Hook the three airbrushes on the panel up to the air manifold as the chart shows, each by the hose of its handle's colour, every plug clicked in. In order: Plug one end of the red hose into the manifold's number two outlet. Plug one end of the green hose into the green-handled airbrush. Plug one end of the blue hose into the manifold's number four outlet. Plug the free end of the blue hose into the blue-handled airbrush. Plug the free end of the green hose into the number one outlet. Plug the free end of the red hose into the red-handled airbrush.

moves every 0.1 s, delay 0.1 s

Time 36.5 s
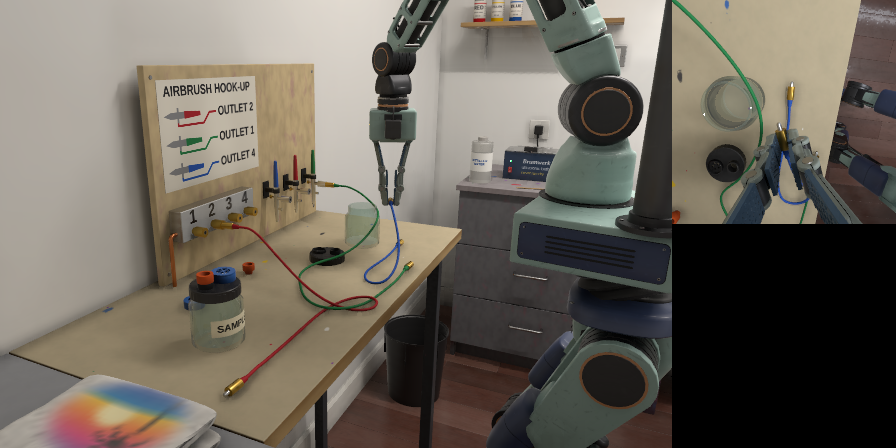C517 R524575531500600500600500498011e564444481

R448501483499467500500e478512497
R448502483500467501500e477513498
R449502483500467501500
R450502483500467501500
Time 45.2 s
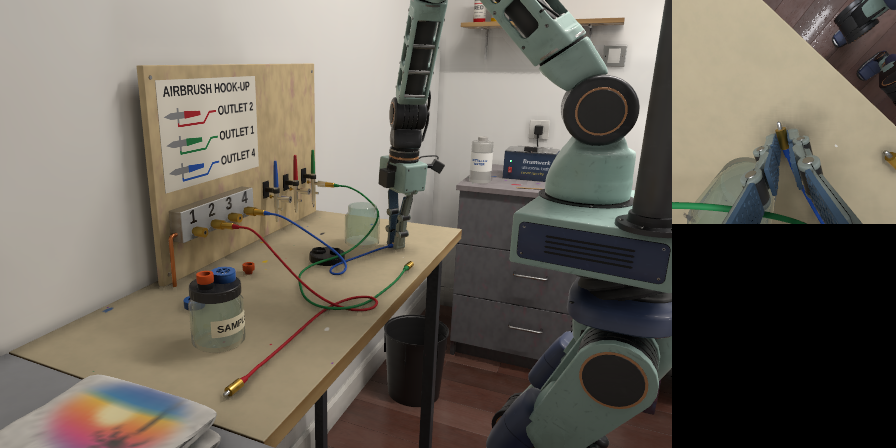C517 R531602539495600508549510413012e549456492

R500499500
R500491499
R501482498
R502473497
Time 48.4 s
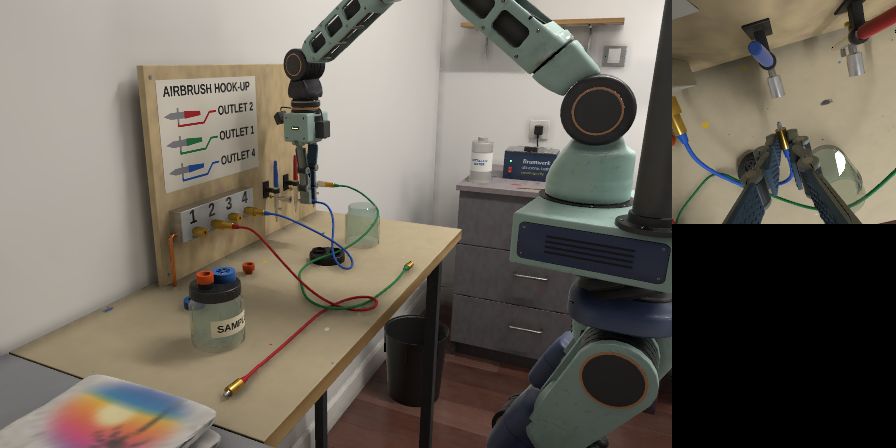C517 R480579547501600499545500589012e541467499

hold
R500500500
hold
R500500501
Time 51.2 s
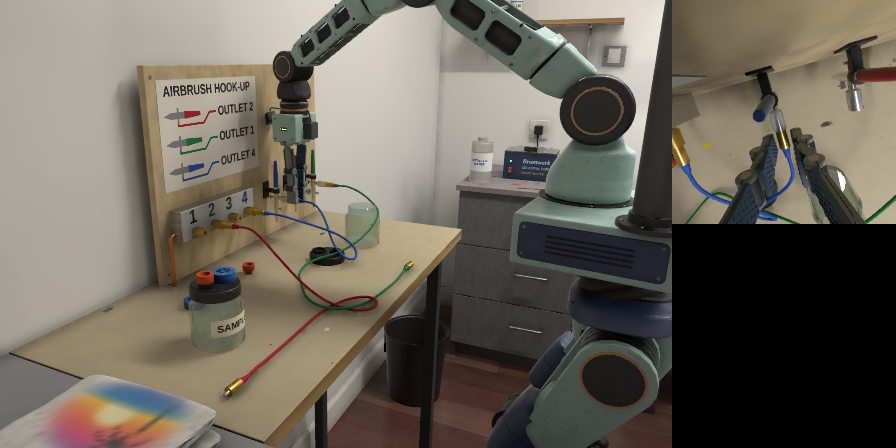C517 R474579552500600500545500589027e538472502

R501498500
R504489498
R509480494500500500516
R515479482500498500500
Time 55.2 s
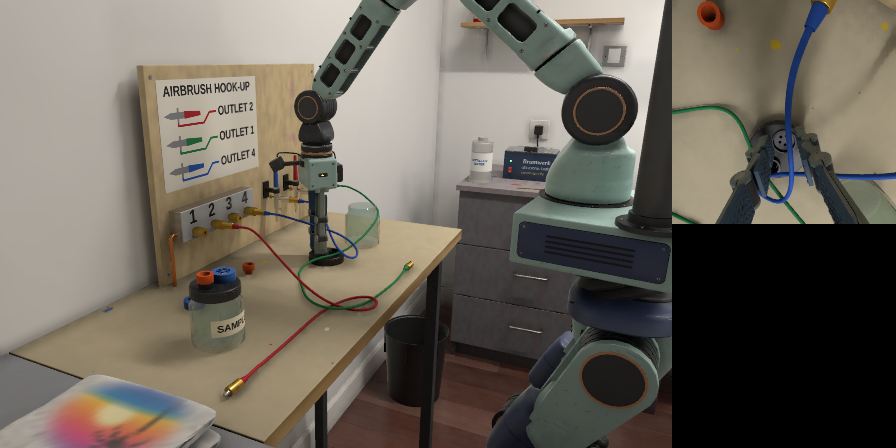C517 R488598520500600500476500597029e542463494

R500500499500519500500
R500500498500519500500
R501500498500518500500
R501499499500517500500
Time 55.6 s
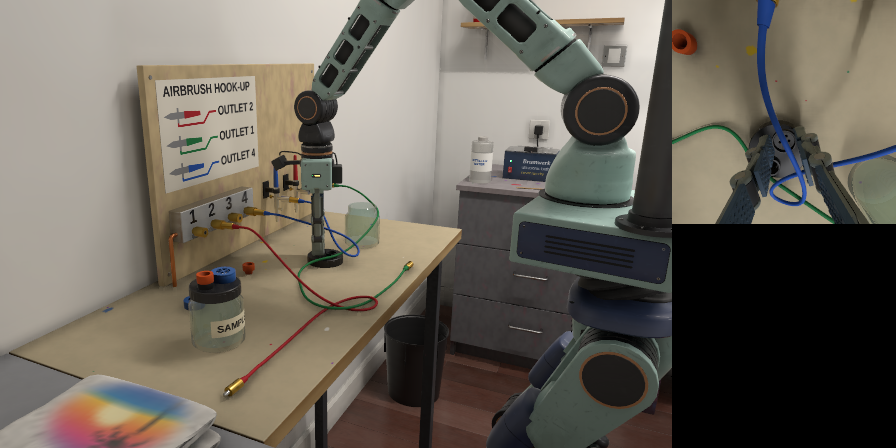C517 R488598519500600500501500600029e541463491

R500500498500515500500
R500500498500513500500
hold
R500500500500502500500
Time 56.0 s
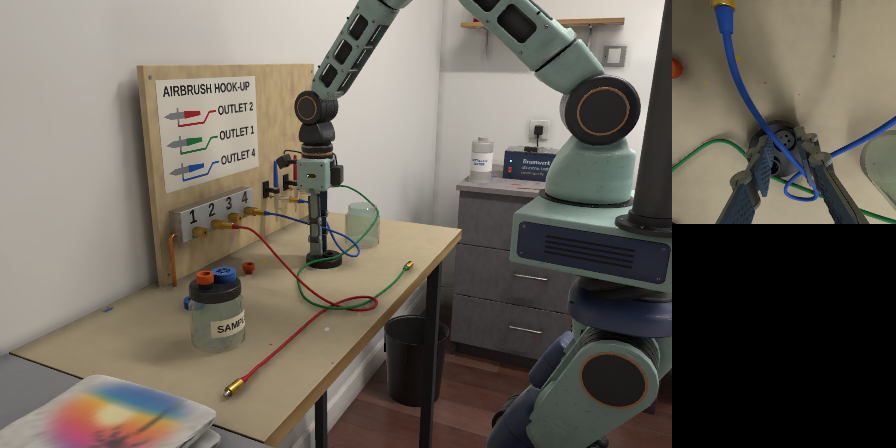C517 R488598518500600500525500597029e540463489

hold
hold
R500500500500500500515
R500500500500500500509
hold
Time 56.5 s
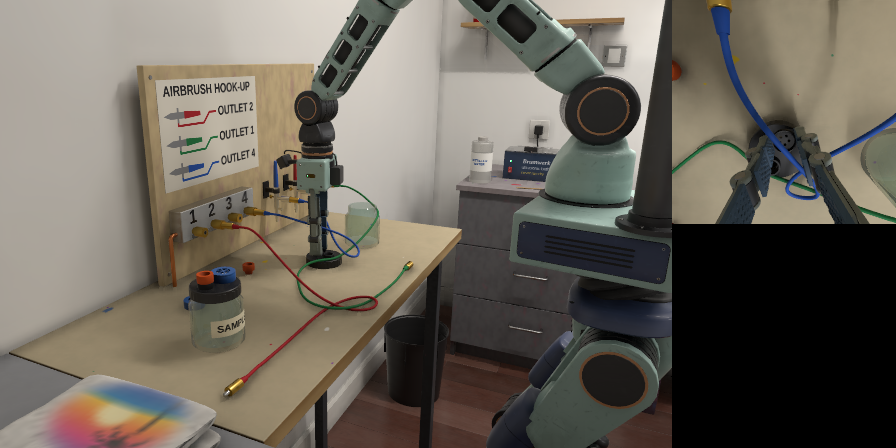C517 R488598519500600500526500597030e540463489

hold
R500498500
R501489500
R501478500e510489491
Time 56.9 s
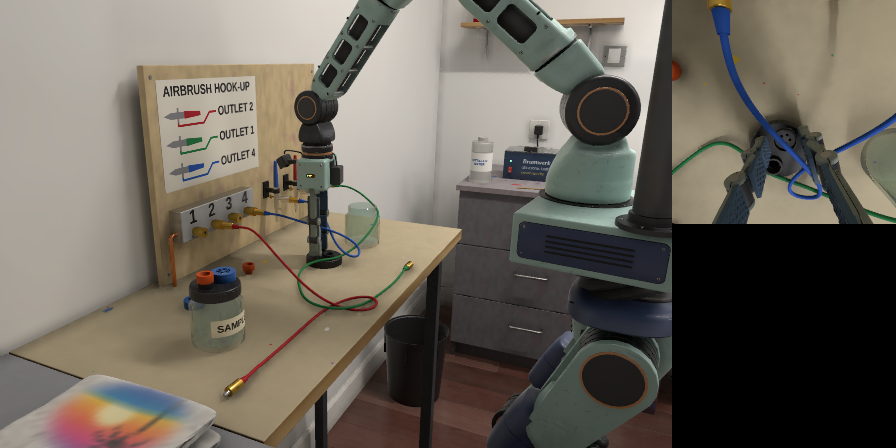C517 R488598519500600500525500597038e540463489

R500466500
R501460499500501500500
R507462498500508500500
R515470496500517500500
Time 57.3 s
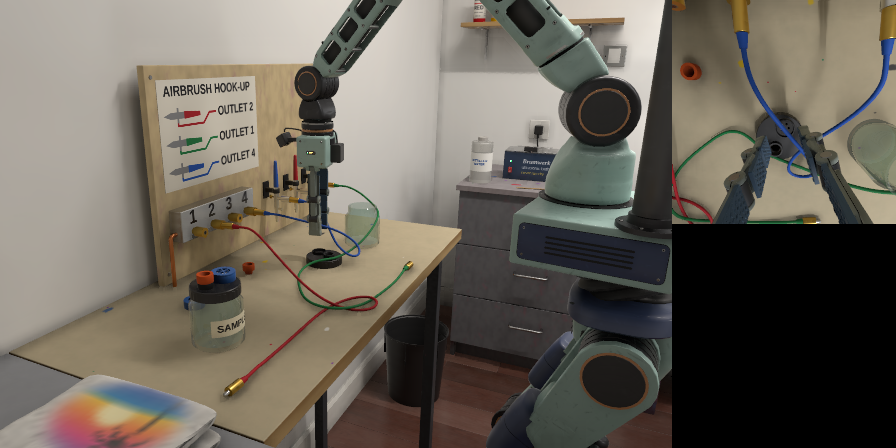C517 R488584518500600500526500597038e546457485

R525487493500528499500
R533502490500537499500
R536510489500541500500
R536509489500541500500
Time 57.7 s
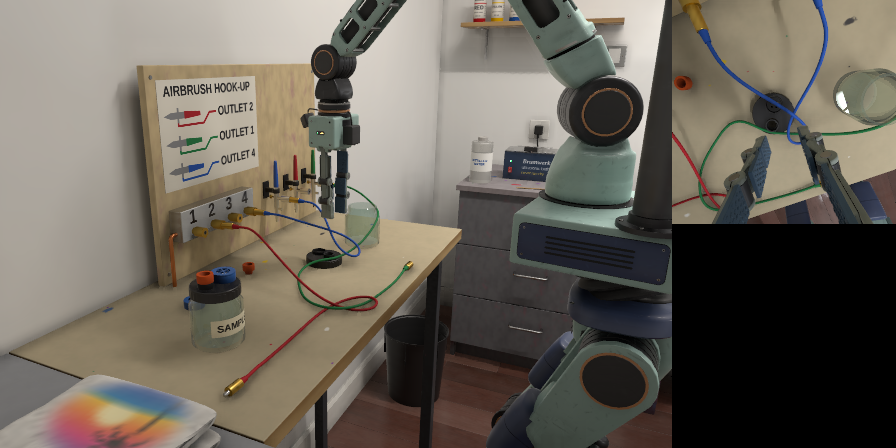C517 R498578516500600500561500579038e554450479

R537510489500542500500
R536510489500542499490
R536509489499541499500
R536509489499540500500
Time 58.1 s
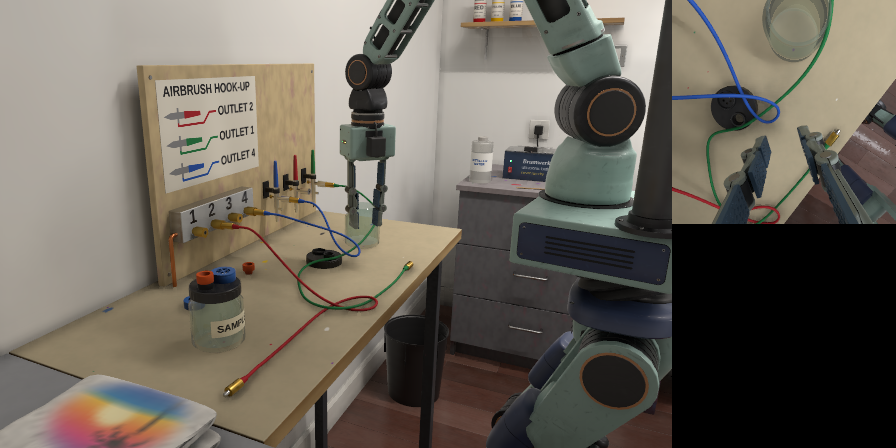C517 R514582511500600500596500528037e560446474

R535509489500540500500
R532508490500537499500
R525507492500528499500
R518505495500519499500
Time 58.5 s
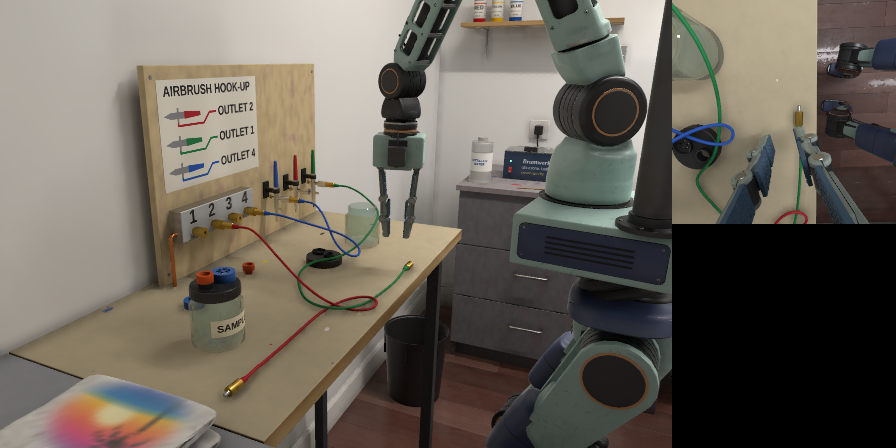C517 R529586506499600500595501470028e565443471

R509502497500510499500
hold
R500500500500500500500
hold
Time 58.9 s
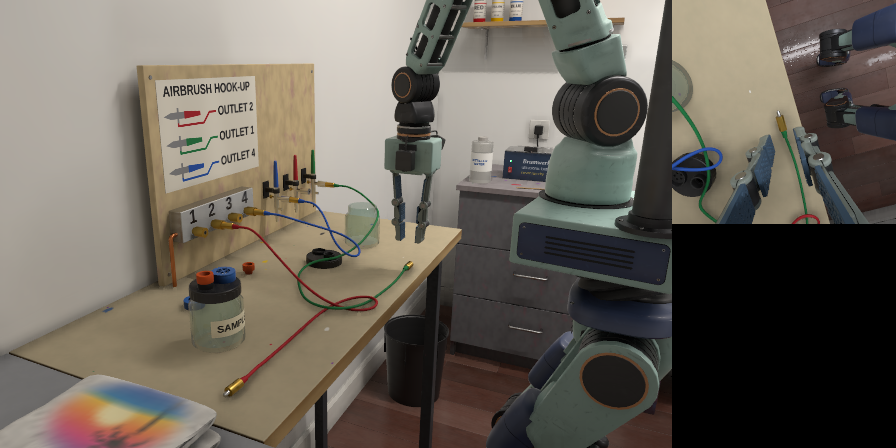C517 R534587505500600500588500453028e566443470

hold
R499508501
R499517502
R499525502500501500500
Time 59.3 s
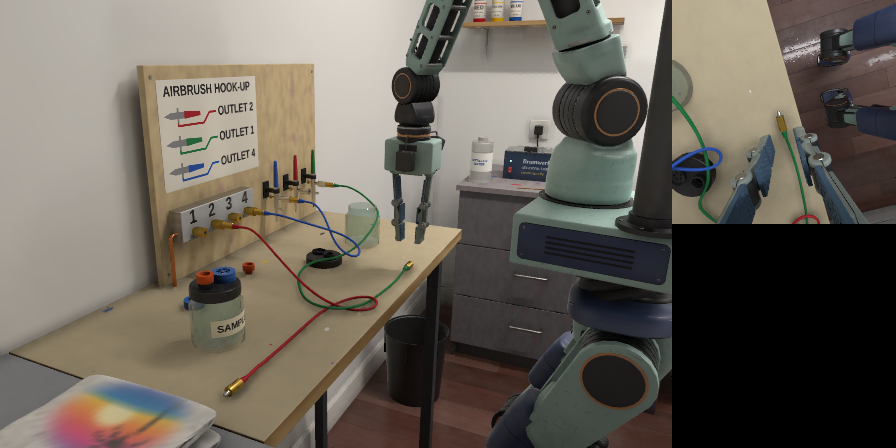C517 R534588505500600500588500453028e564443470

R499527501
R499524501
R500517501
R500511500
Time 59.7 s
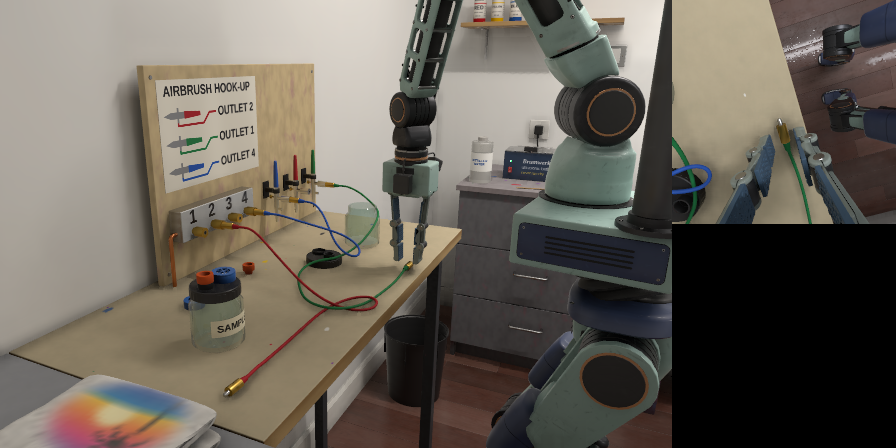C517 R533598505500600500588500452028e554449476

R500507500
hold
hold
hold
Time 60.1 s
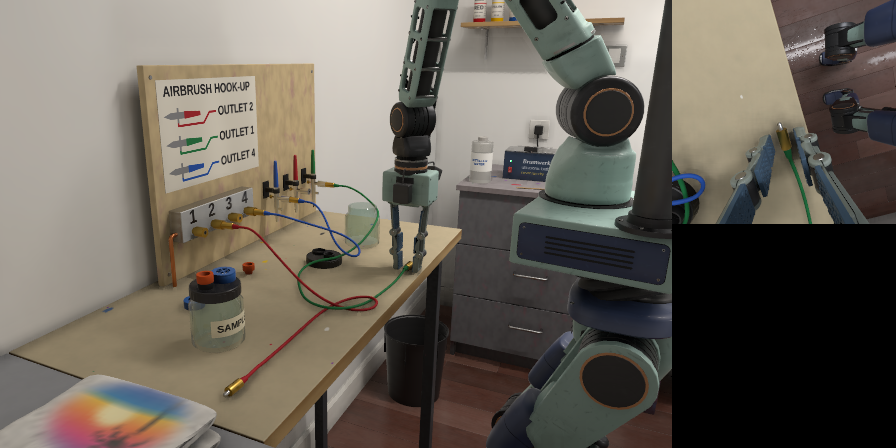C517 R533603506500600500588500452028e552451479

R500500500500500500472
hold
hold
hold
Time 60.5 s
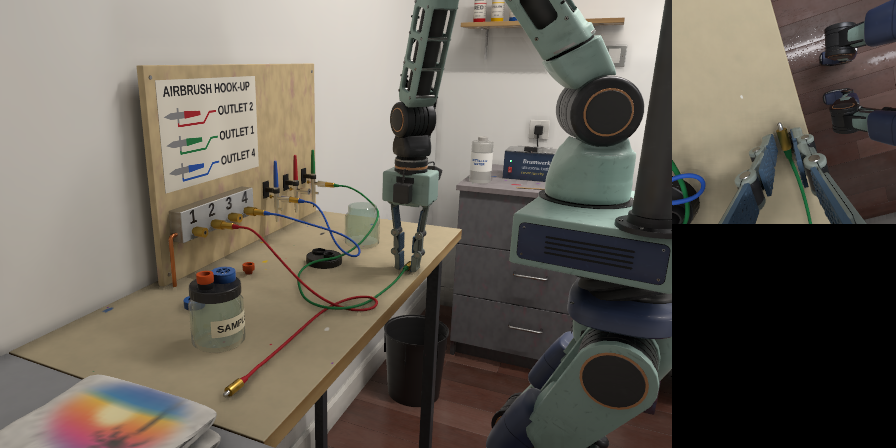C517 R533603506500600500588500452016e552451479

hold
hold
R500499500
R500491500
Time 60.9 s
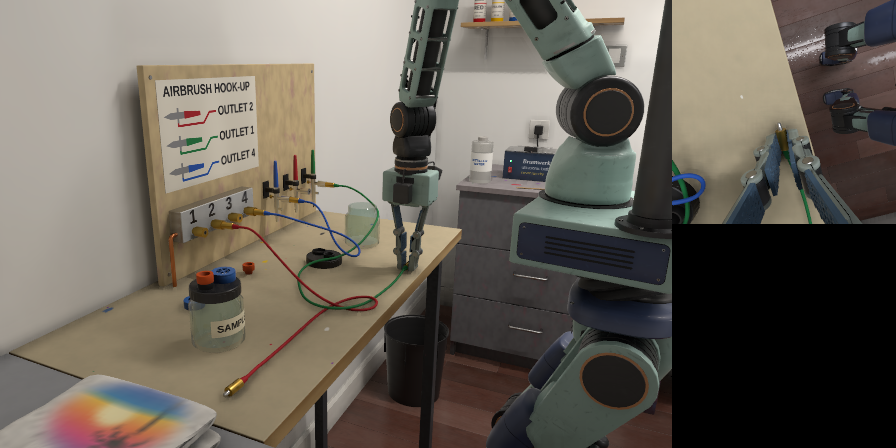C517 R533603506500600500588500452011e552451479

R500482499
R501473499e518486479
R500469500
R499472500
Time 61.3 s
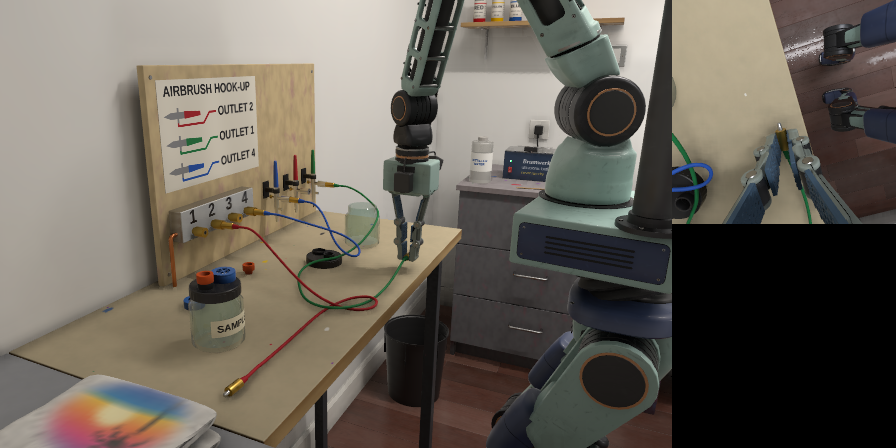C517 R533596505499600500588501452011e557447473

R500480501
R500490501
hold
hold
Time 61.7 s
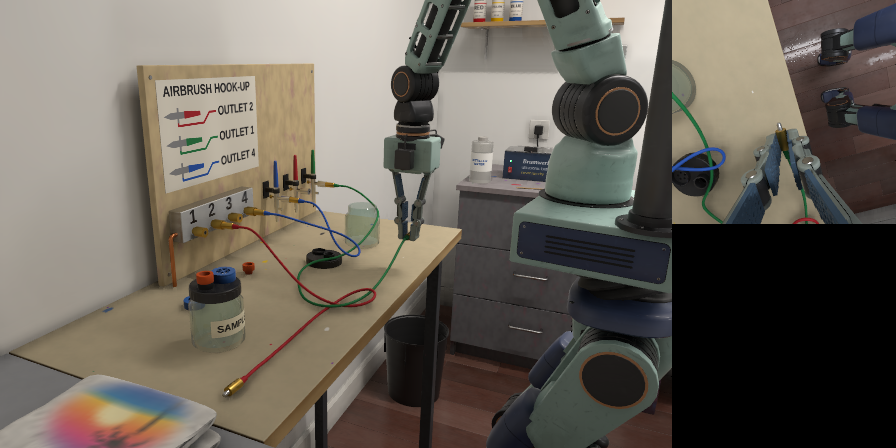C517 R533586506500600500588500452011e565443469

hold
R493492497500496500500
R484483494500491500500
R473477490500485500500
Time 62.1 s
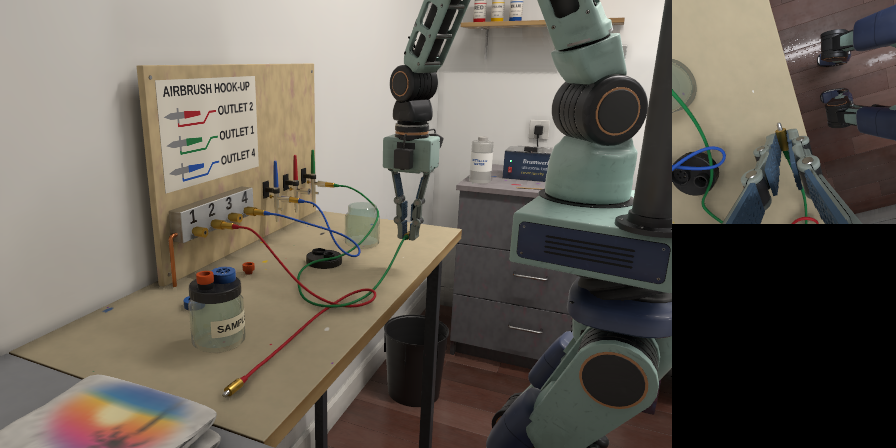C517 R533586505500600500588500453011e566442468

R464476487500479500500
R456481485500474499500
R451489483500471500500
R449496482499470500500
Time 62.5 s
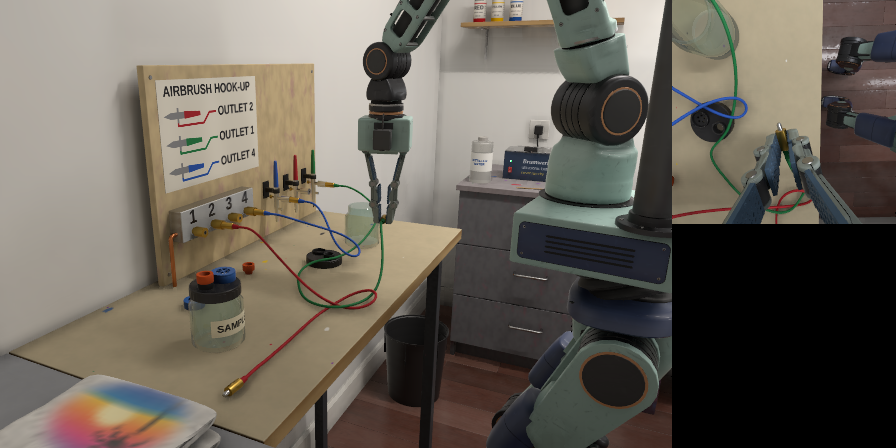C517 R518576500500600501598500482011e567442465

R449500482499471501500
R450502483499471501500
R450502483500471501500
R450502483500471501500
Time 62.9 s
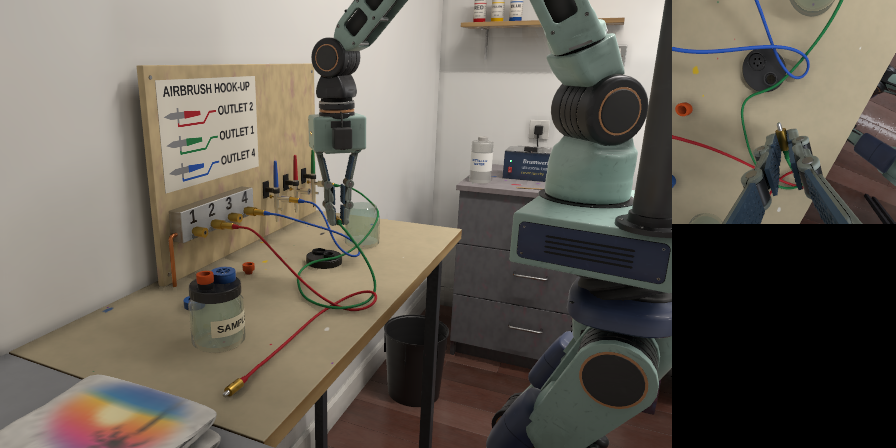C517 R495575492501600500596499527011e555448463

R449502482500470501500
R450502482499471501500
R449502483499471501500
R450503486500473501500
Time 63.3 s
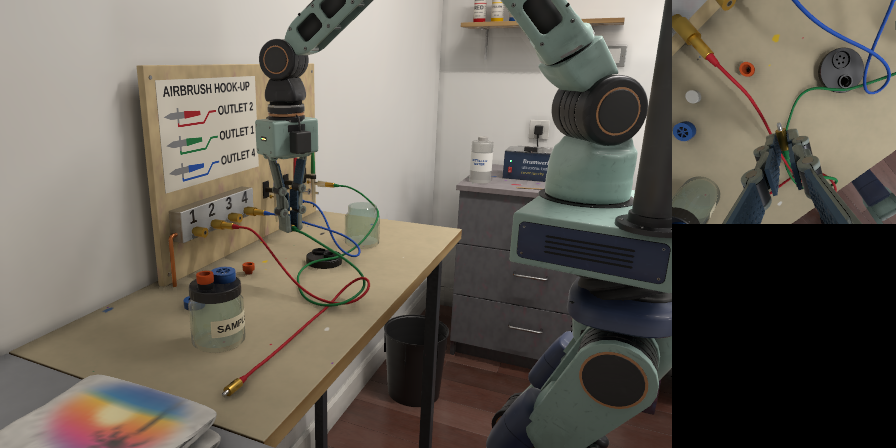C517 R474576484501600500575499566011e543457464

R451504491500477501500
R455505499500484501500
R460507507500491501500
R469507510500496501500
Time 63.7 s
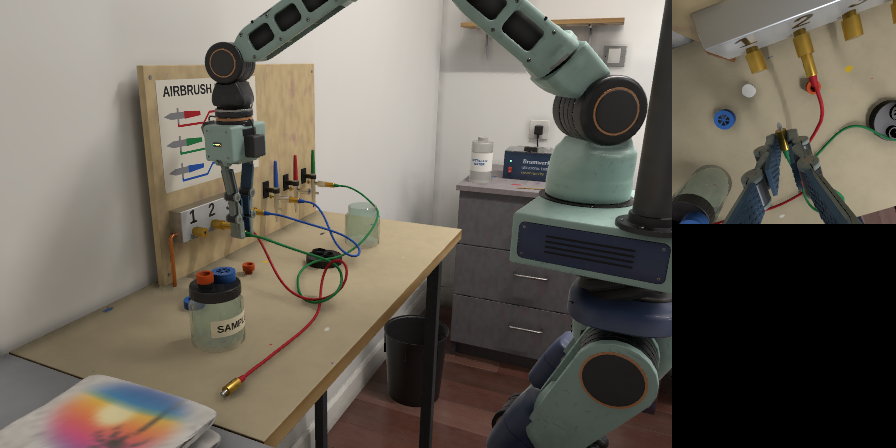C517 R453577480501600500549499587011e531470466

R478505509
R489502505
hold
R500500500500500501500
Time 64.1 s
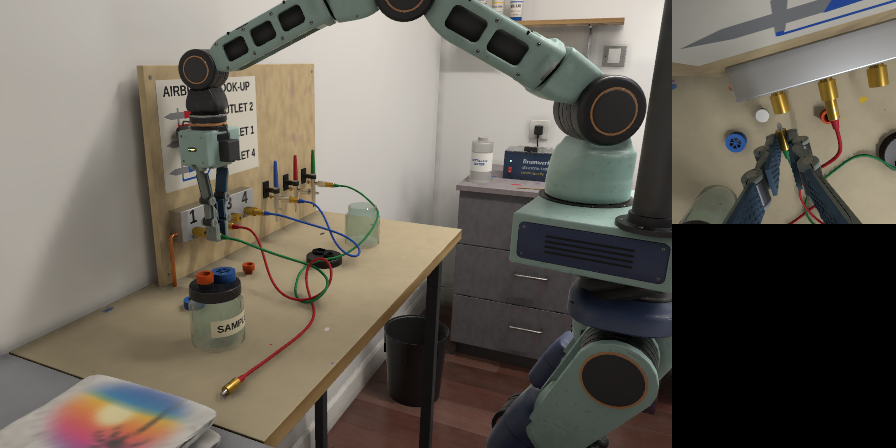C517 R443580484501600500545499589011e524480469

hold
hold
hold
hold
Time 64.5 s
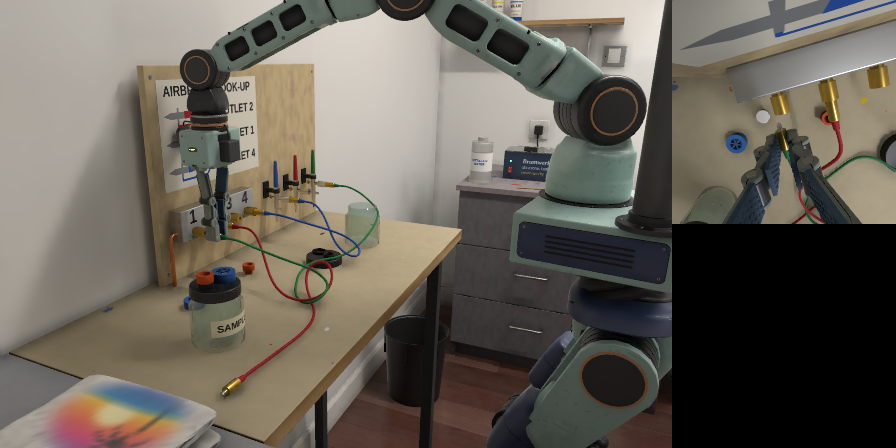C517 R443580484500600500545500589011e524479469

hold
hold
hold
hold
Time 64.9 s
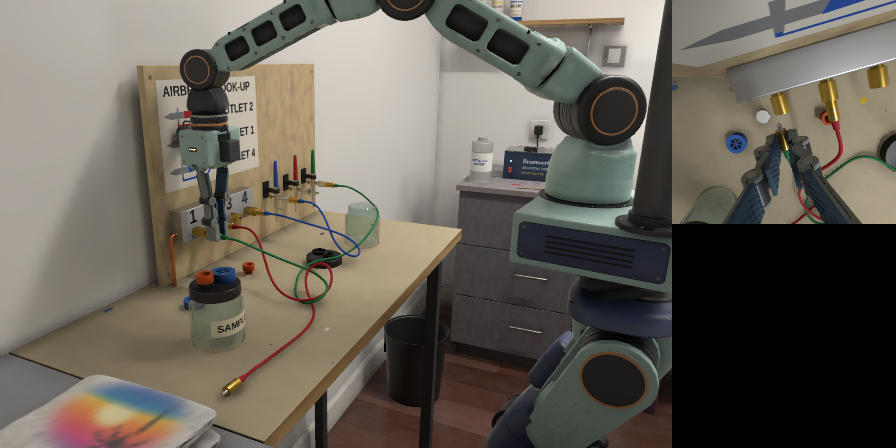C517 R443580484500600500545500589011e524479469

hold
hold
hold
hold
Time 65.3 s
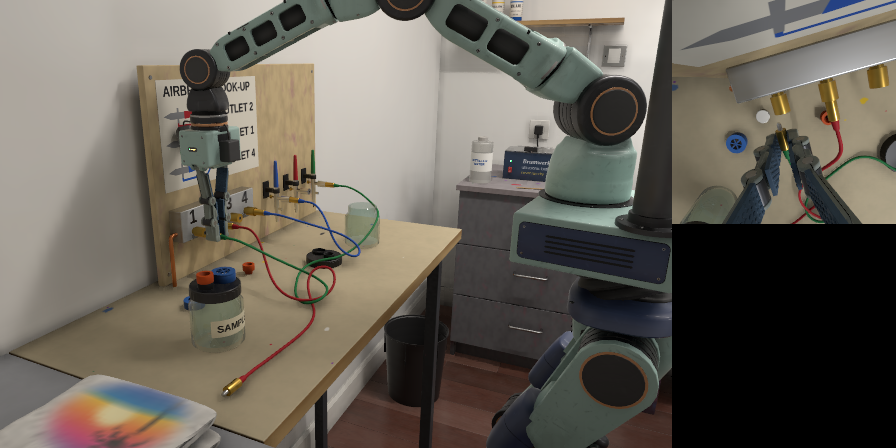C517 R443580484500600500545500589011e524479469

hold
hold
hold
hold
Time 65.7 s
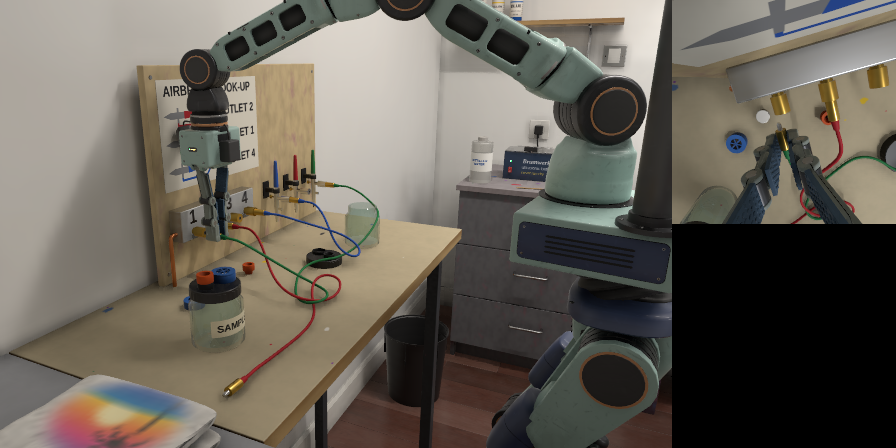C517 R443580484500600500545500589011e524479469

hold
R500500503
R500500506
R500500506
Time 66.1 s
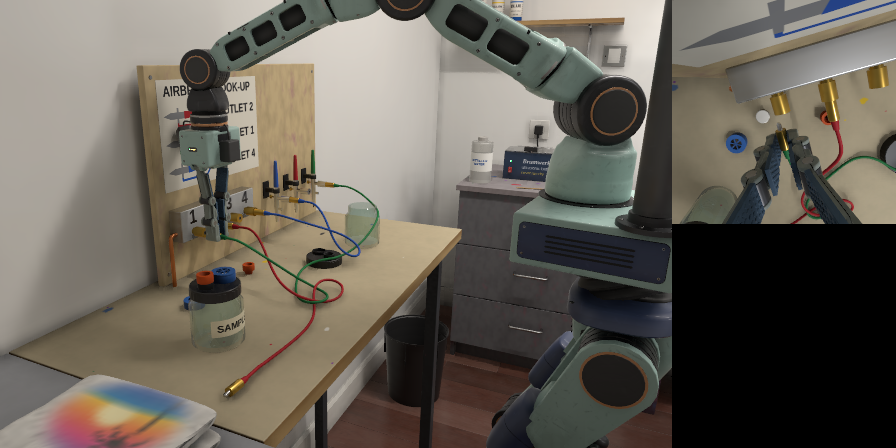C517 R443580484500600500545500589011e524479469

R499500505
R497500504
R495500503
R493500503
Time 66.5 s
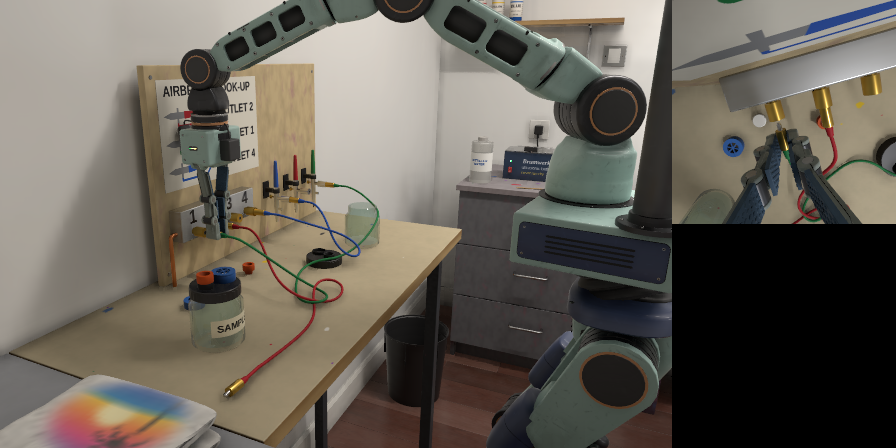C517 R443580486500600500545500589011e524480471

R492500504
R491500505
R489500506
R489499506
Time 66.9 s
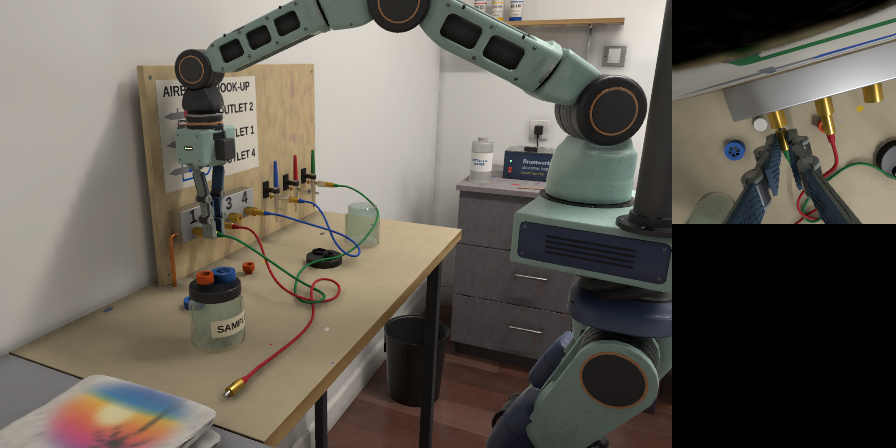C517 R441580488501600500545500589011e522484472

R489500506
hold
hold
R497500502
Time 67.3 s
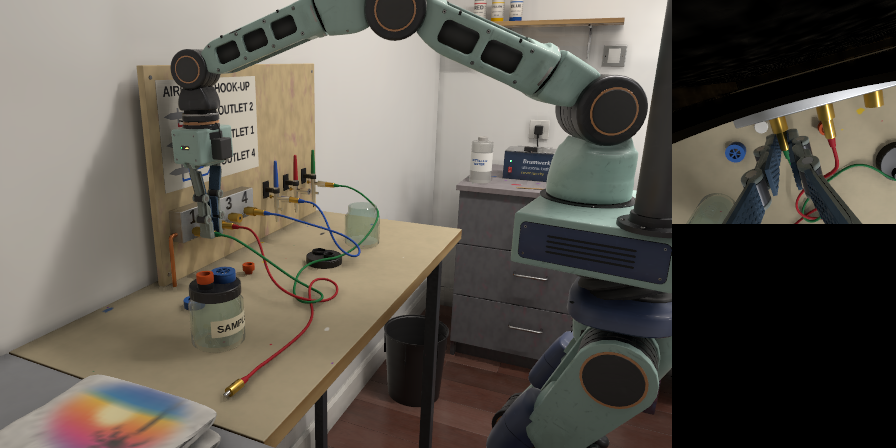C517 R440580488502600499545500589011e521486473

R502500499
R503500499
hold
hold
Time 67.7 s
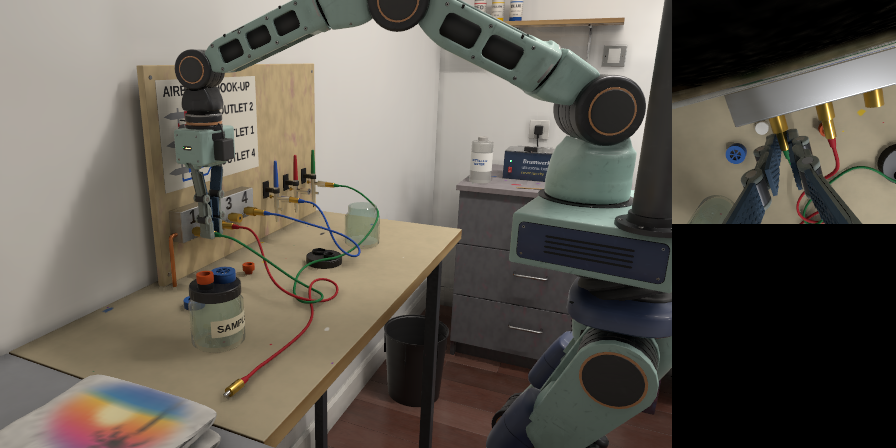C517 R440580488499600500545500589011e522483472

R501500500
R500500500500500499516
hold
hold
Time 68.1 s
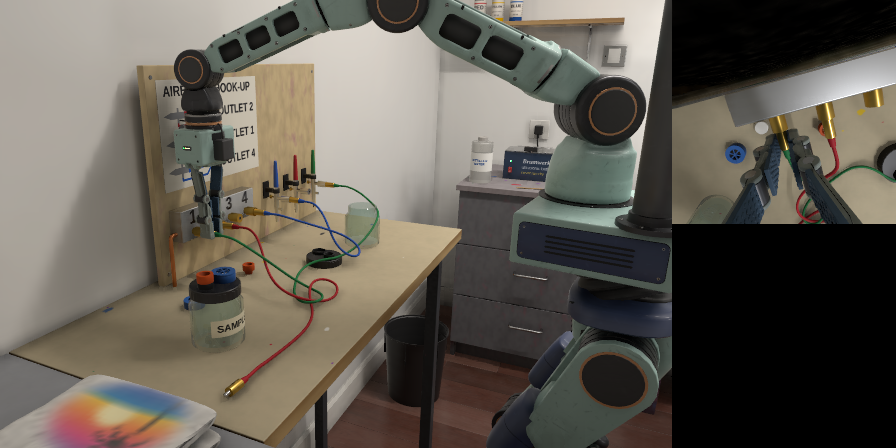C517 R440580488500600500545500589017e522484472

hold
R500498500
R502490499e504494495
R506481495500499500500
